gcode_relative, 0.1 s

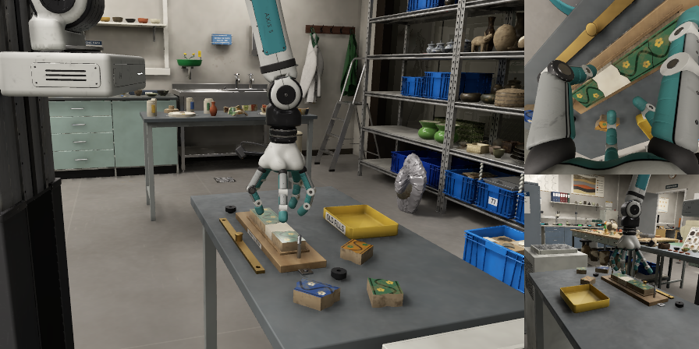R 495 8 87, 0 0 -100, 97 26 0, 77, tips 0 -48 147, 110 -36 132, 27 37 147, -27 37 147, -112 -36 129. Base. Camera 406 -988 397, 4 97 -23, 100 -4 2

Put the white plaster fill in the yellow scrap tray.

G91 G1 X0.0 Y0.0 Z0.0 A0.0 B0.0 C0.0 S72.0
M100 (thumb) 0.0 -4.0 1.0
M100 (index) 1.0 0.0 -1.0
M100 (middle) 1.9 3.9 1.0
M100 (ring) -2.9 2.9 1.0
M100 (little) -2.0 0.0 -1.0
